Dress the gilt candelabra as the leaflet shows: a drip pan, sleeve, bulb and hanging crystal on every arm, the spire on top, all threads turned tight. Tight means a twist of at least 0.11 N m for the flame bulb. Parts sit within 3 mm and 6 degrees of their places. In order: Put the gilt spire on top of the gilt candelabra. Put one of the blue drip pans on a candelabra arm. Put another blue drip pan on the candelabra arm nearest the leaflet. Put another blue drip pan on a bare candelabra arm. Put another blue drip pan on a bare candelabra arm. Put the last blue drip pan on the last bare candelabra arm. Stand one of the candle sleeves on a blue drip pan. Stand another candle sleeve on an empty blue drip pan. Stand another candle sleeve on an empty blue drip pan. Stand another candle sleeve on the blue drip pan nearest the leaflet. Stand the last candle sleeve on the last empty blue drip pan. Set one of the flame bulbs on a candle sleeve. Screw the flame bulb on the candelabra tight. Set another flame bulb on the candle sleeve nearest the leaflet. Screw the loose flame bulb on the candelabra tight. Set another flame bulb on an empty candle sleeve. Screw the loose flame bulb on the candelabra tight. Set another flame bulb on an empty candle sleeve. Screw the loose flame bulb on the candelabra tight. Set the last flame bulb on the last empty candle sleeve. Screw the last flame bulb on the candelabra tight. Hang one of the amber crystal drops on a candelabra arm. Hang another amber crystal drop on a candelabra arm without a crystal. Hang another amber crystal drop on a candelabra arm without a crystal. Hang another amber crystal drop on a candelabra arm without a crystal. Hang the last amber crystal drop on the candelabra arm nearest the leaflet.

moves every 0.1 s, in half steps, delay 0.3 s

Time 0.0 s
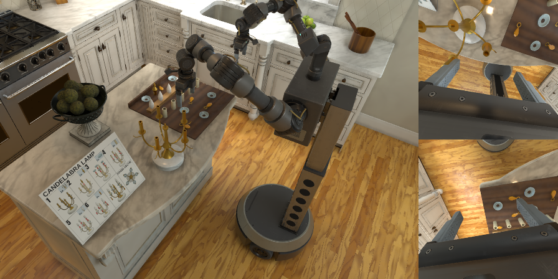C547 R549756651500600500456500410110e604682680 L478748546500600500544500590110e520675500

hold
R500494500 L500494500
R500482500e500482500 L500482500e500482500
R500466500e499466502 L500466500e498466499
R503454499e500454500 L503454499e500454500
R503444499e503450497 L503444499e505452504
R501450498e501454496 L502450501e503454503
R500456500e500458500 L500456500e499458502
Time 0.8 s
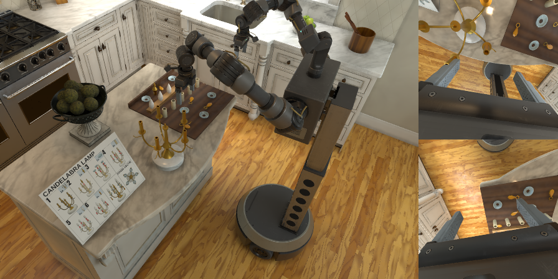C547 R549748651500600500456500410110e604675680 L478740546500600500544500590110e521669500

R499460502e499458502 L498460499e498458499
R499458502e500456500 L498458499e500456500
R500460500e500458500 L500458500e500458500
R501464498e497462503 L502464501e497462497
R503480499e496476505 L503482499e495474496
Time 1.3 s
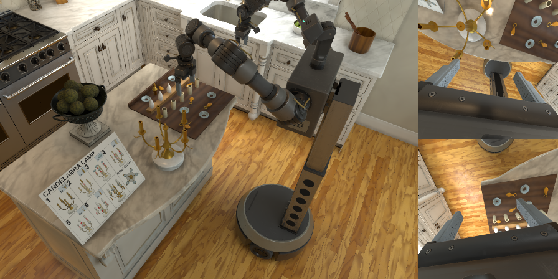C547 R549736651500600500456500410110e604664679 L478728546500600500544500590110e521657500

hold
hold
R497500501
hold
hold
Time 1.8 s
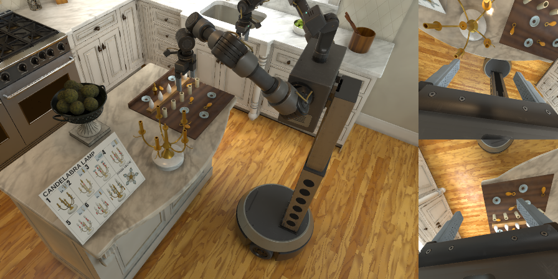C547 R549733651500600500456500410110e604658680 L478724546500600500544500590110e520652500

L508498494
L515500486e509492480
L528502474e517486464
L541504461e517488445
L556506448e517494421
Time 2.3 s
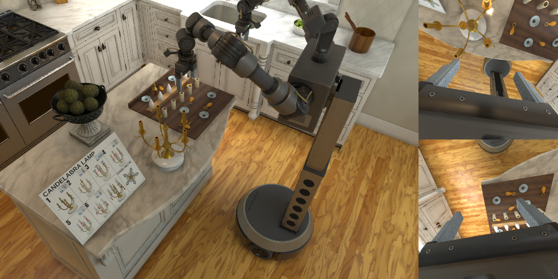C547 R549733651500600500456500410110e604658680 L480725545500600500544500590110e521651497

L570508433e520500405
L579510424e527506397
L585510421
L581510425
L575508431
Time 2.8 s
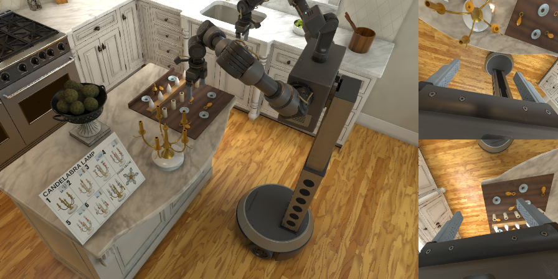C547 R549733651500600500456500410110e604658680 L497727529499600500544500590110e527650476

L565506442e533514431
L552506455
L536504470
L521502482
hold
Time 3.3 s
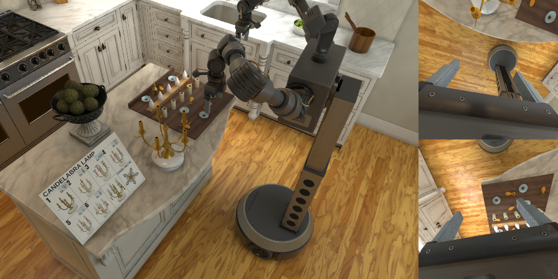C547 R549733651500600500456500410110e604658680 L513729514499600500544500590110e535654455

hold
L500500500
hold
hold
hold
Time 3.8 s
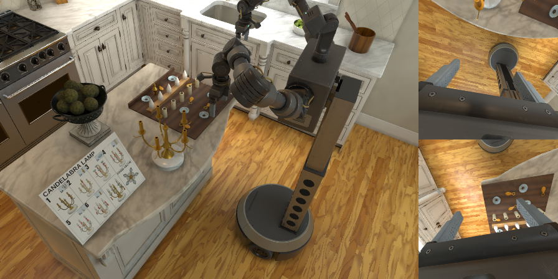C547 R549733651500600500456500410110e604658680 L516729512500600500544500590110e536655452

hold
B500500507
B500500518
B500500532
R498498495 B500500544
L500500494 B500500554
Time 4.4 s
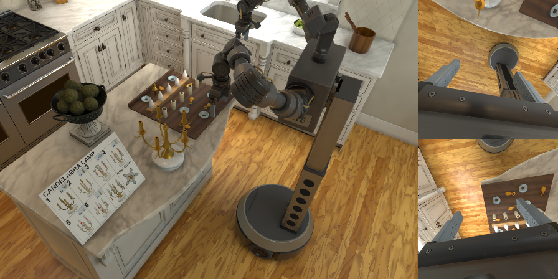C547 R547733650500600500458500409110e601658679 L517729509500600500542500591110e538655450

L501500492 B500500561
R501500496 B500500569
B500500572
B500500575
L502500501 B500500575
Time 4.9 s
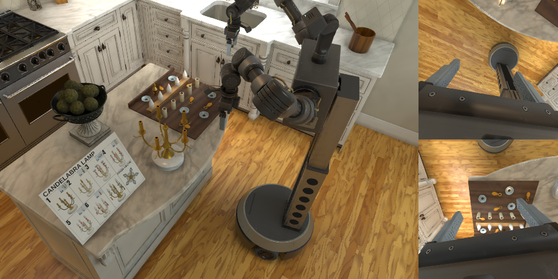C547 R528733628500600500478500402110e574658669 L529729484500600500522500598110e562656431

B500500572
B500500565
B500500560
B500500550
L501498504 B500500539
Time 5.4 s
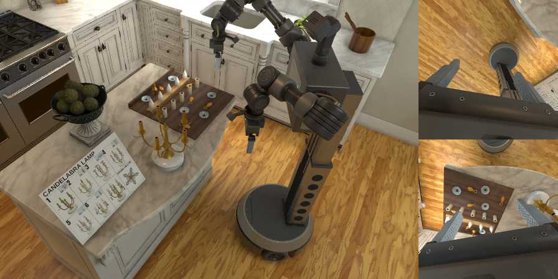C547 R512733595500600500505500400110e545658647 L552729457500600500495500600110e598656416

L498498506 B500500528
R499500504 B500500514
R498500506 L497500503
hold
hold
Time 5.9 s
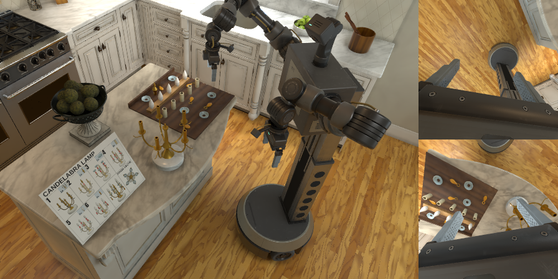C547 R507733578500600500519500402110e533658634 L565729447500600500481500598110e617656412

hold
hold
hold
B503500500
B512500501
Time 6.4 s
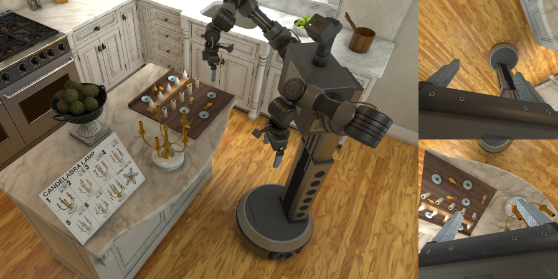C547 R507733579500600500519500402110e533658634 L565729447500600500481500598110e617656412

B524500503
B536500504
B546500504
B554500505
B559500506
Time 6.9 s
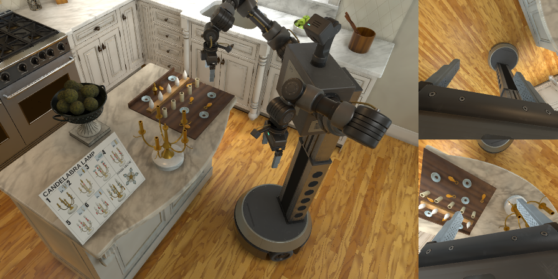C547 R499732576500600500519500402110e523658632 L558729445499600500481500598110e608656410

B562501507
B560501507
B556500504
B551500503
B543500504
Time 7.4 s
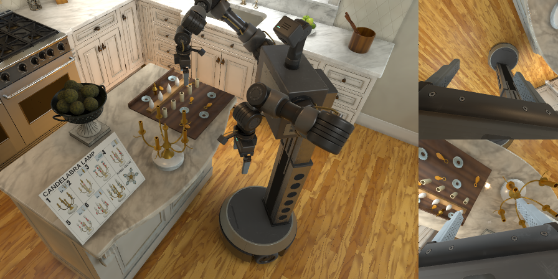C547 R465733566500600500522500402110e490658623 L527729436500600500478500598110e580656403

B533500504
B520500502
hold
hold
hold
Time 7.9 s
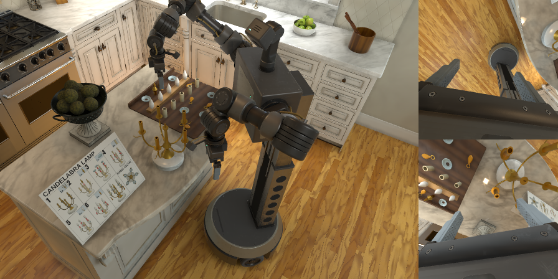C547 R444733560501600500523500403110e468658617 L507730431501600500477500597110e561656398

hold
hold
hold
hold
hold
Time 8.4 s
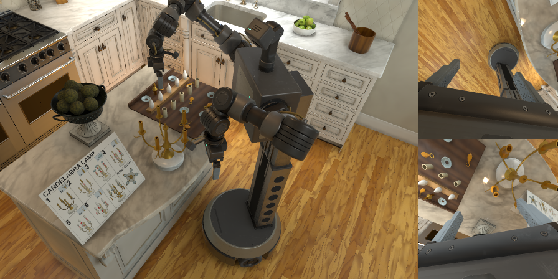C547 R446732560500600500523500403110e468658617 L509729431500600500477500597110e561656398

hold
R503504510
R495514520500500500496e505498515
R488526536500502500500e512494527
R486536552500504500493e516496539
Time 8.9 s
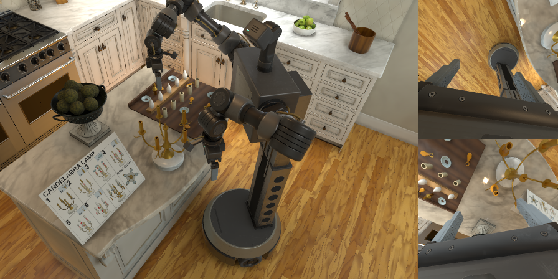C547 R445733561500600500523500403110e468659618 L508729431500600500477500597110e561656398

R485550573500504500500e508514556
R484558588500504500496e502532566
R482562593500504500500e500542572
R480564595500504500495e503546571
R479564592500504500500e504546567
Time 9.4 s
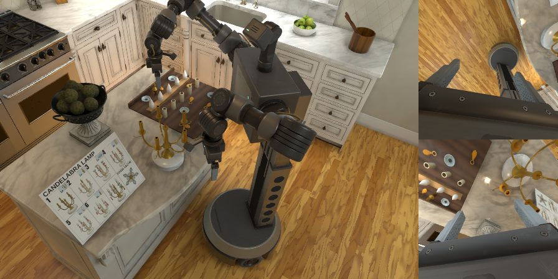C547 R441744576500600500520500402097e470661629 L508729431500600500477500597110e561656398

R479566592500506500495e507548564
R479564592e511548561
R480564595502504501496e512548557
R480564595501504503500e513548553
R480564593501506503495
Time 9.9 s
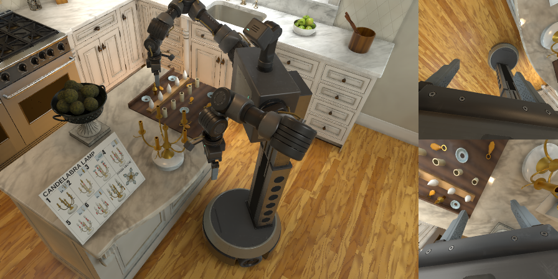C547 R435761601501600499516499401087e472674647 L508729431500600500477500597110e561656398

R480564593500506500500e515560550
R479564592500506500495
R480564595
R480564595502504501495e513556534
R480564593502506501500e511556529
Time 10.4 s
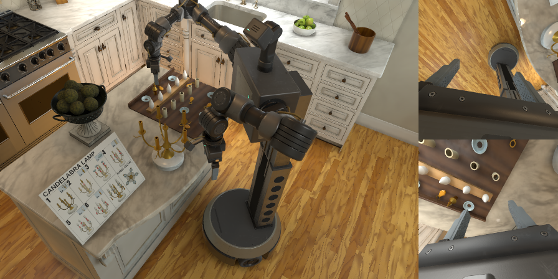C547 R430778625501600499511499401073e476688660 L508729431500600500477500597110e561656398

R479564592501506503496e510556525
R479564592501504503500e507550517
R480560588499504502497e501550509
R482552576500504500500e497546503
R485542561e496540501
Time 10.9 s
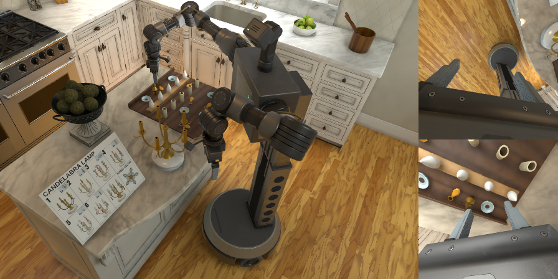C547 R425796650500600500507500400064e478702667 L508729431500600500477500597110e561656398

R488528540501502503500
R492516523
R497508509
R499502502
hold
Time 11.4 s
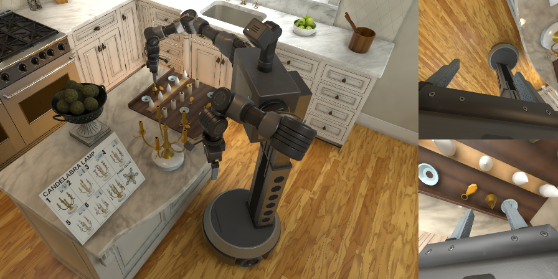C547 R422805665500600500505500400061e477711667 L508729431500600500477500597110e561656398

hold
hold
R498500495
R495498490
R494498487
R492500487
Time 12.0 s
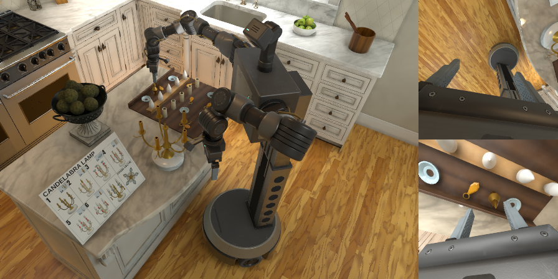C547 R421806665500600500505500400061e477711667 L508729431500600500477500597110e561656398

R492500487
R494498487
hold
hold
R500500500
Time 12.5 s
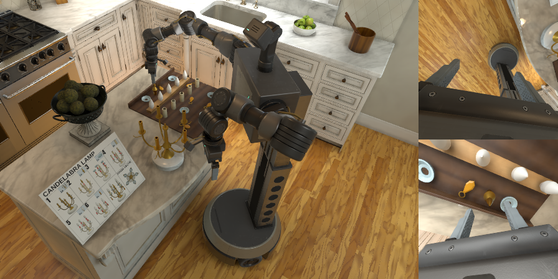C547 R419806661500600500505500400061e475711665 L508729431500600500477500597110e561656398

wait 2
R500506500
R500512500
R500524500
R502534501500500500496
R502546501
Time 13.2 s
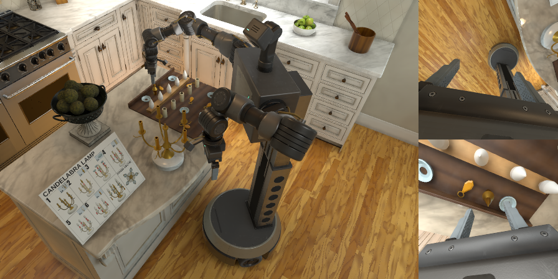C547 R419807661500600500505500400061e475712665 L508729431500600500477500597110e561656398

R500554500500500500491
R500556500
R500554500500502500495
R500544500
R500534500500500500500
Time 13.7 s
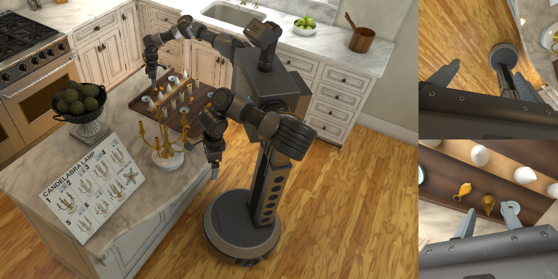C547 R419819661500600500505500400050e473719663 L508729431500600500477500597110e561656398

R500522500
R501512498
R500504500
R500502500
hold
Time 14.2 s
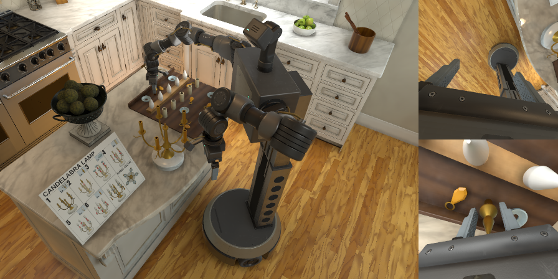C547 R419827661500600500505500400045e471724660 L508729431500600500477500597110e561656398

R500500500500500500481
R500498500
hold
hold
hold
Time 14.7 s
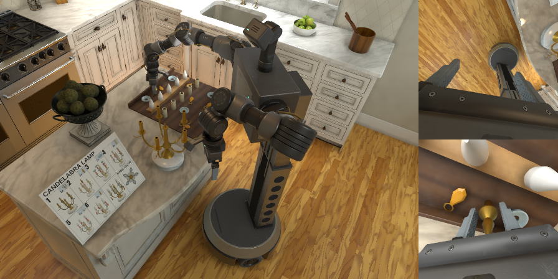C547 R419828661500600500505500400040e471724660 L508729431500600500477500597110e561656398

hold
R500500500500500500492
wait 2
R500492500
R500482500
R500466500
R503452497500498500500
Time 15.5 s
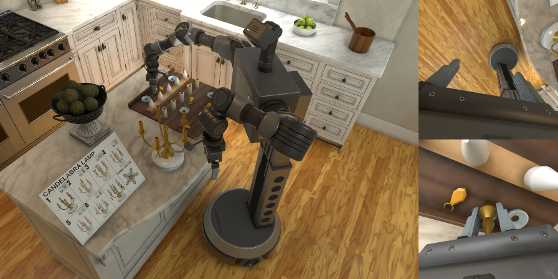C547 R419827661500600500505500400033e471724660 L508729431500600500477500597110e561656398

R503434491500488500500e512456515
R505422480500480500500e509446516
R509418461500474500500
R516422442501472498500
R520428424501470498500
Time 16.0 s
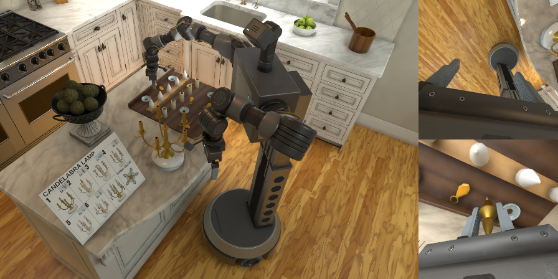C547 R420813659500600500512500401033e474714664 L508729431500600500477500597110e561655398

R523434415501468498500
R527442410498468499500
R531446405498468499500e494464487
R536450402499468497500
R537452399501466498500
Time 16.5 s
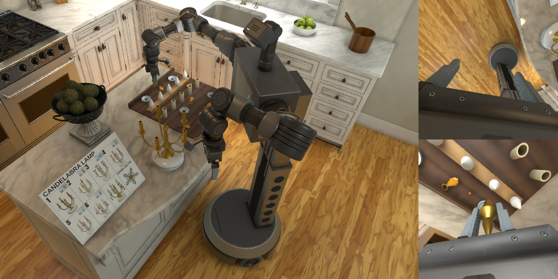C547 R425795640499600500539501408033e476705665 L508729431500600500477500597110e561655398

R538454397501466498500e476458464
R540456397499468497500e475452457
R541456396498468499500e474454453
R542460398498468499500e473460448
R542460396498466499500e472448433
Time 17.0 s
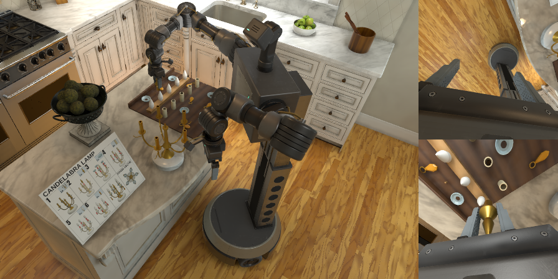C547 R435781612500600501567500425033e471694658 L508729431500600500477500597110e561655398

R542460398501468498500e473446427
R540460397501468498500e474452423
R539462395499468497500e474460421
R539464395498468499500e477464414
R536466396500468500500e480466412
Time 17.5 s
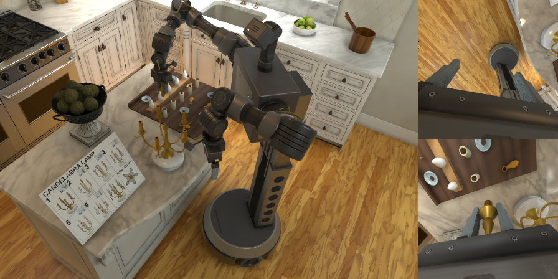C547 R446771585500600501586500449033e465682641 L508729431500600500477500597110e561656398

R532468395500468500500e484468406
R527468391498468499500e487472402
R521472391498470499500e492474400
R515476391500470500500e496478397
R505484394500470500500e499486398
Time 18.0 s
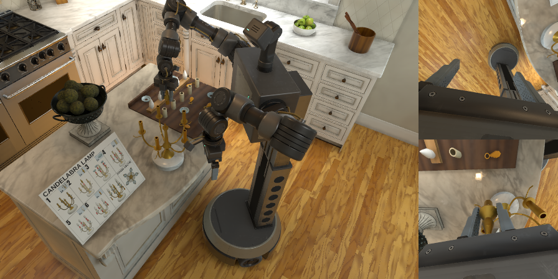C547 R455762557500600500597500475033e460673617 L508729431500600500477500597110e561656398

R498490398498472499500e502494403
R491496416498478499500e504500421
R488498437500482500500
R490500461500488500500
R493500477499492502500
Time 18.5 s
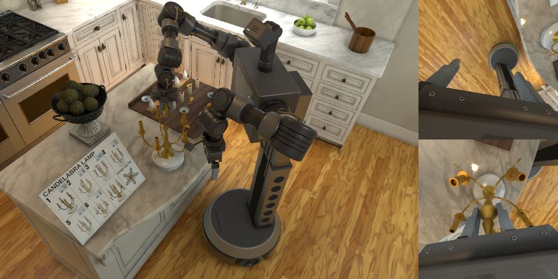C547 R455759533500600501600500498033e460669591 L508729431500600500477500597110e561655398

R497500490
hold
hold
hold
hold
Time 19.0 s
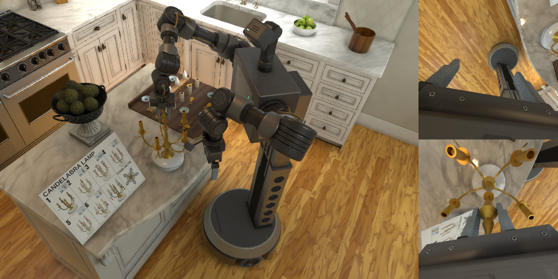C547 R453759526500600501600500505033e460670585 L508729431500600500477500597110e561656398

R502504501
R501508503
R501514503
R501518503
R499518502
R500516500
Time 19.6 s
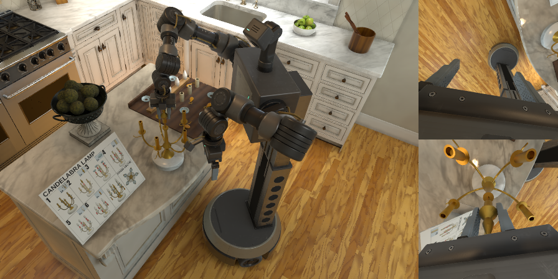C547 R454761527500600501600500504033e460671585 L508729431500600500477500597110e561656398

R500510500
R500506500
hold
hold
hold
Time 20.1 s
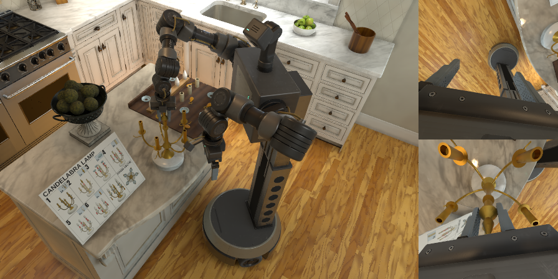C547 R454765527500600501600500504033e458673584 L508729431500600500477500597110e561656398

R502502501
R502506501
R500512500
R500514500
R500514500
R500512500
R500510500
